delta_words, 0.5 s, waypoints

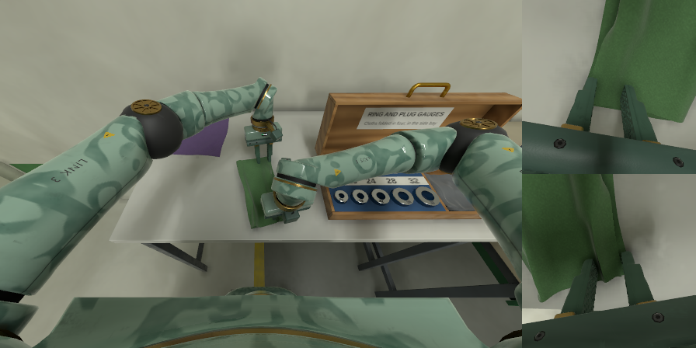R 55 464 194, -3 99 11, 97 1 24, 28. L 10 463 397, 4 97 -22, -97 -1 -22, 27. Base. Head 0 54. Camera 479, 0 81 58, 100 0 0

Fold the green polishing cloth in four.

R up 12 away 1 close 1 L up 11 near 1 open 1 B500500500 E500500
